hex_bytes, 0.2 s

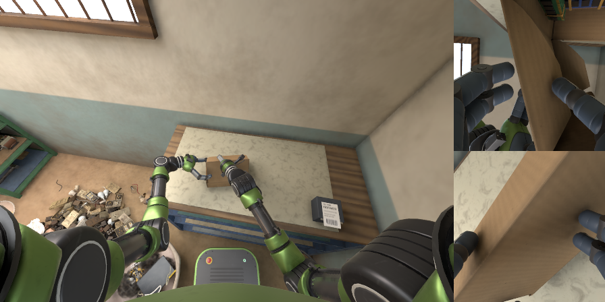R 10 771 433, -1 80 60, 72 41 -55, 91, tips 0 -57 145, 12 53 147, -12 49 147. L -86 805 409, 90 35 -27, 29 -1 96, 35, tips 0 30 145, 12 -22 146, -12 -22 146. Base. Head 0 56. Camera 1820, 0 83 56, 100 0 0

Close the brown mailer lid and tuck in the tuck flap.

8008037FC80080080064480080080080080080080080080082A86C73A800800800B9F800800800800800800800800800800800800800800
